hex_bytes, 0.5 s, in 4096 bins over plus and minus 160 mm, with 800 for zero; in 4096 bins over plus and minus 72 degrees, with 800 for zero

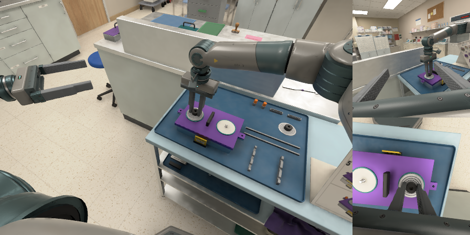R 83 516 483, 0 100 0, -85 0 53, 28. L -283 296 435, 89 7 46, 46 -4 -89, 128. Base. Camera 602, 0 76 65, 100 0 0

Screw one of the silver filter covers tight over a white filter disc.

7FC7FD8027FE7FCE6CFF3800800800800800800000800800800
